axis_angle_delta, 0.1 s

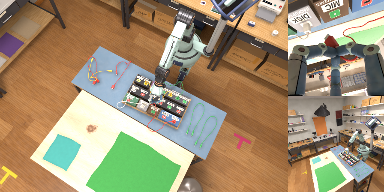R 569 62 163, 59 11 -80, 52 70 48, 1, tips 0 -7 131, 9 4 133, -8 3 133. Base. Camera 1087 271 1626, -34 -18 -92, -52 85 2

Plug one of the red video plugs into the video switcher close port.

position: -1.9 0.8 -0.3; rotation: 0.60 -0.18 -0.78 9.0; gripper: 0.0; thumb: 0.0 0.5 -0.3; index: -1.1 -0.5 -0.8; middle: 1.1 -0.5 -0.8
base: 0.0 0.0 0.0
